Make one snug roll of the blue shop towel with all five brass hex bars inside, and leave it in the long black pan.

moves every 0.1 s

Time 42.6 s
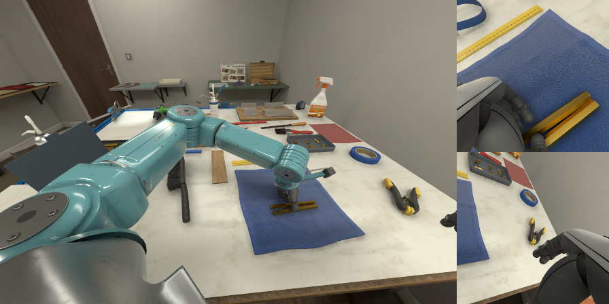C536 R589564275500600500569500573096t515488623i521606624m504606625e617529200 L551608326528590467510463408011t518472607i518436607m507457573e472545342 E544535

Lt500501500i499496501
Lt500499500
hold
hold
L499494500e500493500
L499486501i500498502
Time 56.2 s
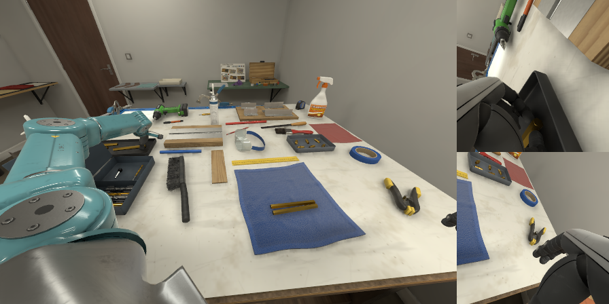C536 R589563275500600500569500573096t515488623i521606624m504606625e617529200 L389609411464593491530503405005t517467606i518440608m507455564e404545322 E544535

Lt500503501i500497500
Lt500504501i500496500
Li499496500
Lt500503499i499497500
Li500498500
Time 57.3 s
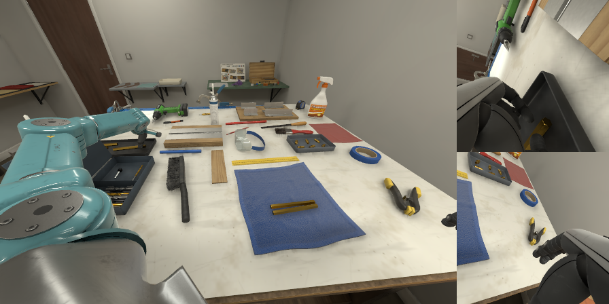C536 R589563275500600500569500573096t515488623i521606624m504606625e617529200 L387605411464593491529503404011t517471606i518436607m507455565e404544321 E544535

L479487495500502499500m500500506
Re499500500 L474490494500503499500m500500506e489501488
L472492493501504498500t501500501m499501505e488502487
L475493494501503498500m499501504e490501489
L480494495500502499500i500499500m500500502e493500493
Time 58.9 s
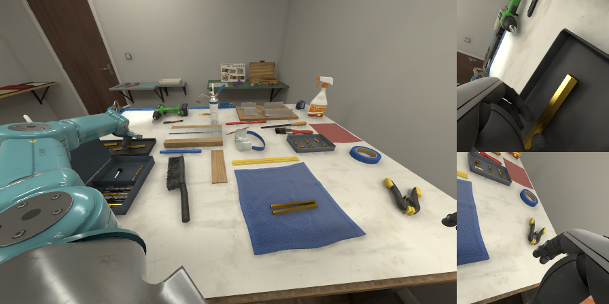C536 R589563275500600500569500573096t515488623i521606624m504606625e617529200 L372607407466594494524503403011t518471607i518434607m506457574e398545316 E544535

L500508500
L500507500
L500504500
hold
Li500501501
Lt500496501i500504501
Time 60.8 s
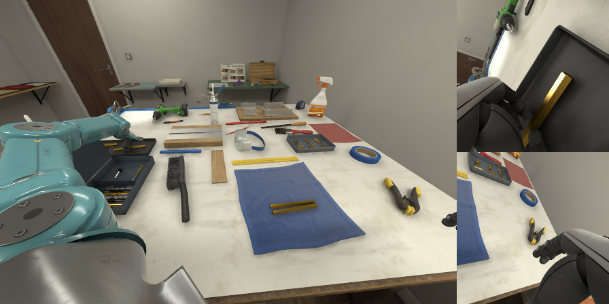C536 R589563275500600500569500573096t515488623i521606624m504606625e616529200 L372609407466594494524503403002t517466605i518441607m506456569e399545317 E544535

hold
Li501507497m500500497
hold
L500500500
L500496500m500499498
L500487500
L501477499t501496498i501505498
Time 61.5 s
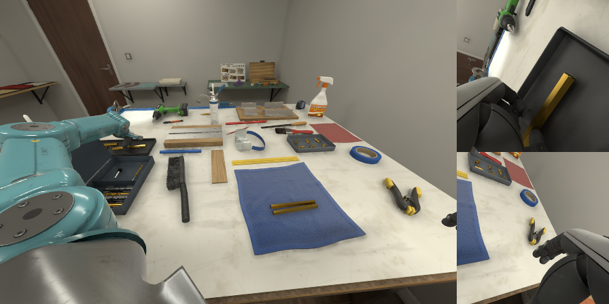C536 R589563275500600500569500573096t515488623i521606624m504606625e617529200 L373607407466594494524502403002t518466606i518442607m506455563e398544316 E544535

L507469497500500499500t500498499i500502499
L516464493i500503499
L526463490499500498500t500497498i501504498
L535466487498500497500t500496498
L543474486498500496500t500495498i501505497e496500495
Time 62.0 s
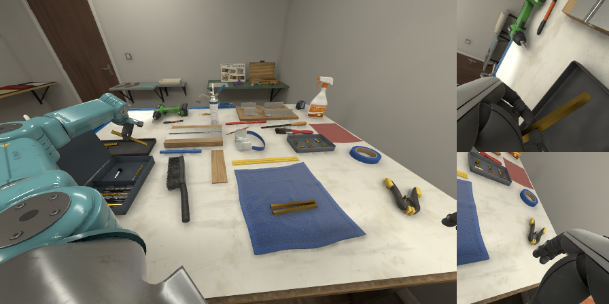C536 R589563275500600500569500573096t515488623i521606624m504606625e617529200 L381591404468595493524501403003t518466606i518442608m506455563e394543310 E544535

L549483485498500496500t500494497i501506496e498503498
L552491486497500495500t500493497i501507496
L553497486497500494500
L554500486497500494500t501491496i502508496
L554500486497500494500
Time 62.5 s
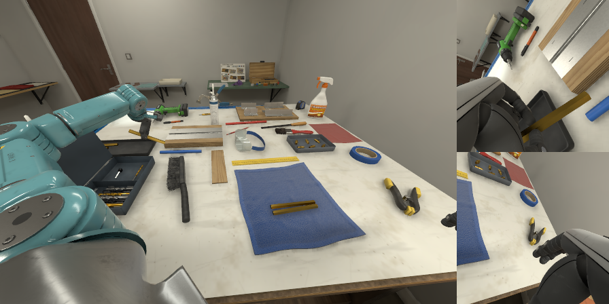C536 R589563275500600500569500573096t515488623i521606624m504606625e617529200 L410585395477597490524495403002t518466606i518442608m506455563e395543311 E544535

L553500486497500495500i502509496
L553500486497500495500
L553500486497500494500
L552500485497500494500
L552501483497501494500
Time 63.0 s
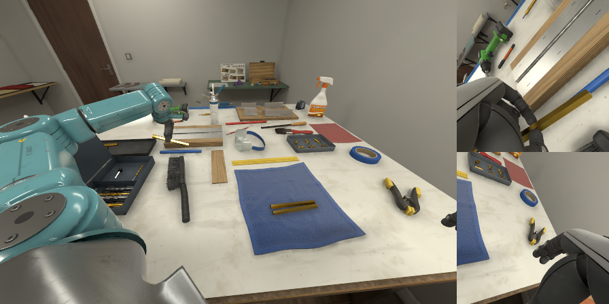C536 R589563275500600500569500573096t515488623i521606624m504606625e617529200 L438586388486598485523488403002t518465606i519442609m506455563e400542318 E544535

L551501482497501494500
L551501481497500494500
L550501480497500495500
L550502478497500495500
L549503478498500494500
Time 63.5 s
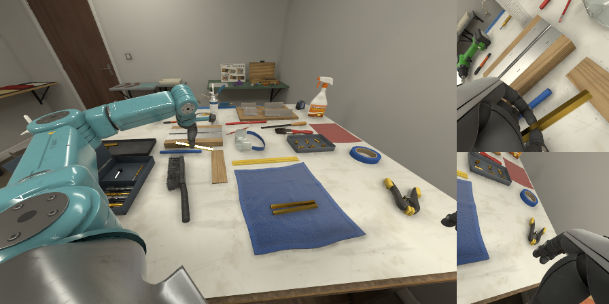C536 R589563275500600500569500573096t515488623i521606624m504606625e617529200 L466587377496598480521481404002t518465606i519442609m506455563e409542326 E544535

L549503478498500494500
L549502477497501495500e525499517
L549503476497501495500e526496516
L548503476497500494500
L548503475497500494500
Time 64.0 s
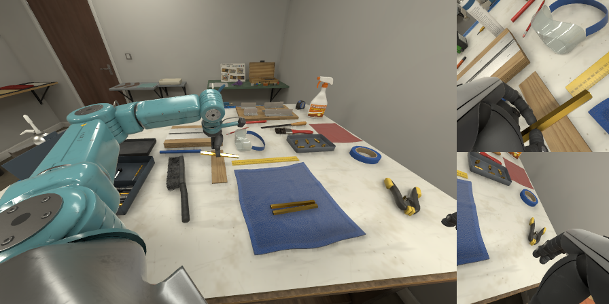C536 R589563275500600500569500573096t515488623i521606624m504606625e616529200 L492588365505597476518475405002t518465606i519442609m506455563e423541335 E544535

L548504475497500495500
L547504474498500495500
L547504474498500494500
L547504474498501494500t501493497i501509494
L547504474497501495500e538501507
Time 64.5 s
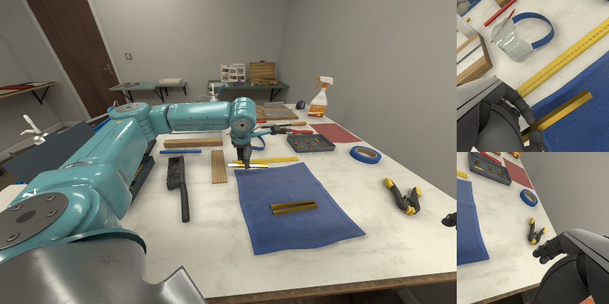C536 R589563275500600500569500573096t515488623i521606624m504606625e617529200 L518590351514595472515470406002t518465606i519442609m506455563e441543341 E544535

L546504473497500495500e539501505
L546504472498500494500e538502503
L545505473498500494500e540504500
L543504474498500495500e539504498
L537503478498500496500e533504497
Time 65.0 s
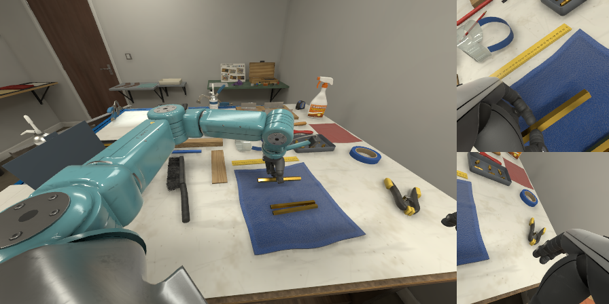C536 R589563275500600500569500573096t515488623i521606624m504606625e617529200 L542593337522592468512465407002t518465607i519442608m506455563e463544343 E544535

L527503484498500497500e523503497
L516501491499500497500
L506500496
hold
hold
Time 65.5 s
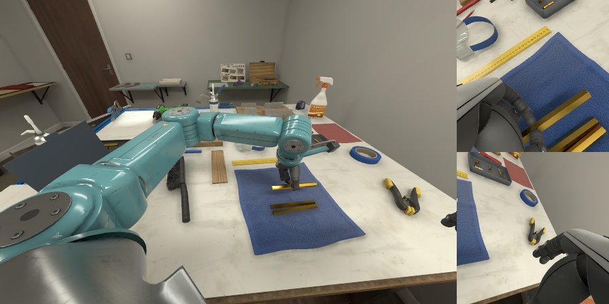C536 R589563275500600500569500573096t515488623i521606624m504606625e617529200 L551594332526591466511463408002t518465607i519442608m506455563e470545342 E544535

L499510500
L498520499500499499500
L498524499500498499500
L499522498500498499500
L499518499
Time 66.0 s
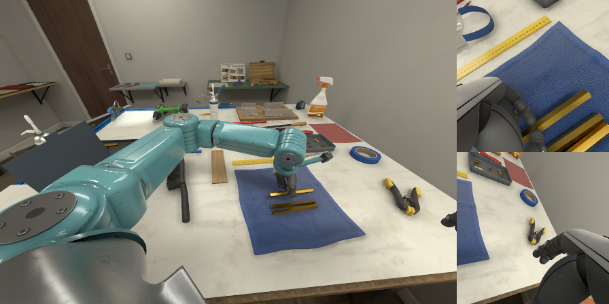C536 R589563275500600500569500573096t515488623i521606624m504606625e617529200 L550603332527590467512463408002t518465607i519442608m506455563e469550342 E544535

L499513499
L500508498
L501505496
L501503493
L501501492t501491495i501509495
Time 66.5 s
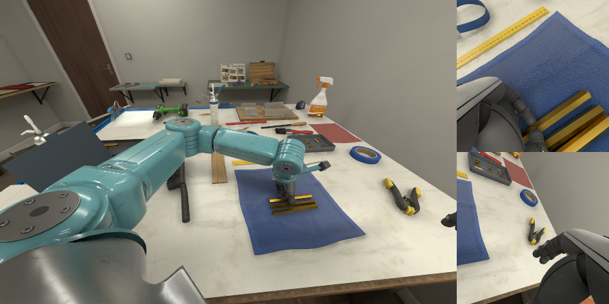C536 R589563275500600500569500573096t515488623i521606624m504606625e617529200 L550608330528590467512463408002t518465607i519442608m506455563e469553341 E544535

hold
L500500498
Lt500495497i501505497m500500502
Lt500501501i500498499m500501507
Lt500506501i499493499m500501507
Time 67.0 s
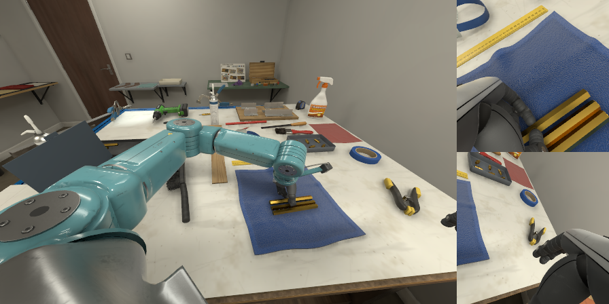C536 R589563275500600500569500573096t515488623i521606624m504606625e617529200 L550608329528590467512463408002t518465606i518442608m506456565e470553341 E544535

Lt500507502i499493500
Lt500507501i499493500m500500502
Lt500504500m500500502
Lt500503499m500500504
Li500498501m500500504
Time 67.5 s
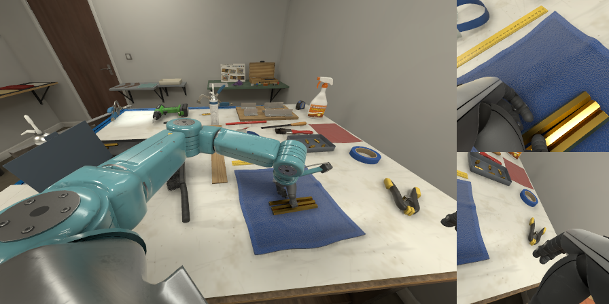C536 R589563275500600500569500573096t515488623i521606624m504606625e617529200 L550608329528590467512463408013t518473607i517434607m506457572e470553341 E544535

Lt500500499
Lt500498500
hold
hold
L500493500i499499501
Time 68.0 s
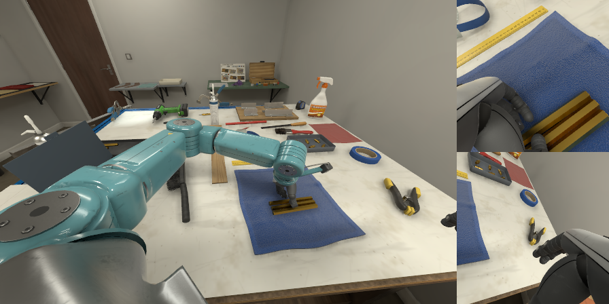C536 R589563275500600500569500573096t515488623i521606624m504606625e617529200 L550608329528590467512463408012t518472607i518434607m506457574e470553341 E544535

L500485500i499500501
L496477503e497486502
L490475506500499502500i500502500
L476480512500498504500
L464487518500498505500i500501499
